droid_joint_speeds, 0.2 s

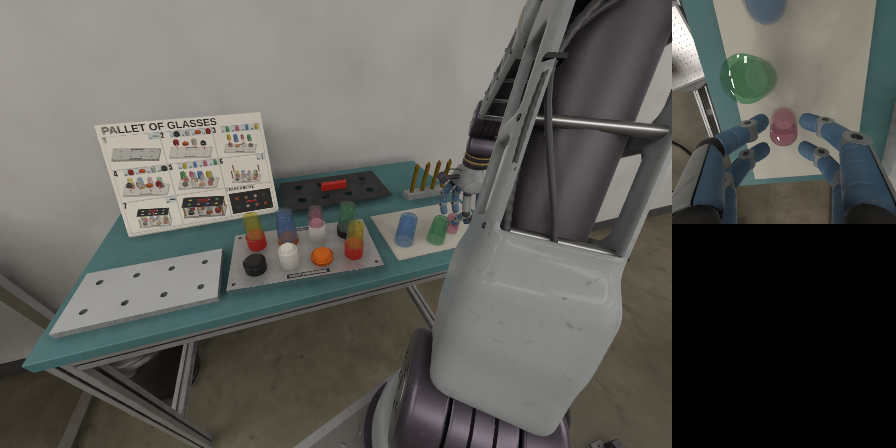R joints 54 24 109 0 47 -36, 597 -417 55, 0 0 -100, 95 -32 0, 33, tips 19 -24 147, 18 25 147, -18 24 147, -18 -25 147. Torso joints 369. Base. Camera 300 146 467, 66 -39 -64, -51 -86 0

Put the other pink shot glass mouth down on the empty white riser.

[0.00, 0.07, 0.04, 0.00, -0.11, 0.00, 0.87, 0.000, 0.015, 0.000, 0.000, -0.034, 0.000, 0.000, -0.007, 0.000, 0.000, 0.034, 0.000, 0.000, 0.000, 0.000, 0.00]
